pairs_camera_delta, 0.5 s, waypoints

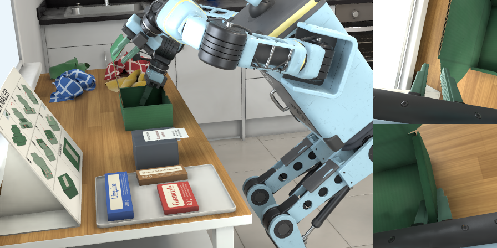R -156 -81 1935, -43 88 21, -16 -31 94, 9. L -194 -202 1610, -70 57 43, 71 62 34, 24. Base. Camera 570, -5 -94 -33

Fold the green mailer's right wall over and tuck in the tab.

R: position x=-1 y=-7 z=-2 rotation rx=-0.2 ry=-0.1 rz=+0.1 grip=+25 | L: position x=+39 y=+36 z=-72 rotation rx=-3.0 ry=+2.5 rz=-18.2 grip=+40 | base forward=+0 left=+0 turn_left=+0.0
